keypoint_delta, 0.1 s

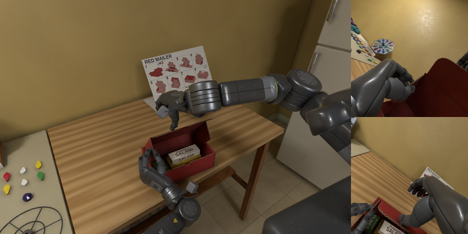R -36 399 565, -18 95 27, -51 -32 80, 62, tips 15 10 124, 21 87 125, 4 87 125, -13 87 122, -28 90 109. L -89 512 530, -10 -17 98, 94 32 16, 0, tips 15 -41 124, 21 -55 125, 3 -52 124, -12 -48 122, -28 -50 109. Base. Camera 1496, -1 57 82, 100 2 0

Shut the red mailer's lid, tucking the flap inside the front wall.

R502517495508502492502503501t500495500i500501499m500501500r500500500l500500500 L498500501500503500500503500t499469483i499526487m501509494r500503498l500500500 B500500500
